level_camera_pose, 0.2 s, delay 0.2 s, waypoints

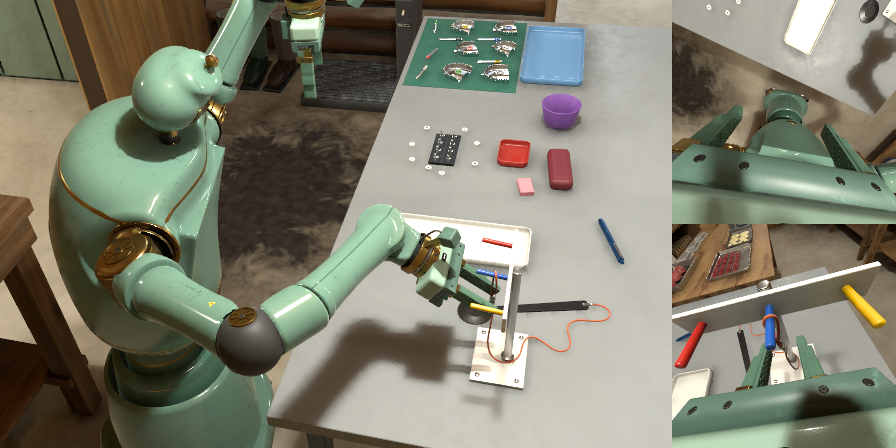R 182 901 834, 80 56 -21, -26 1 -96, 35. L -92 676 1196, 0 100 0, -7 0 -100, 110. Camera 1051, -5 65 75, 100 8 0
R545725458580556479474501404035 L477669549500600500493500400110

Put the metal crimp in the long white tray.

R545725458581555479474501403000
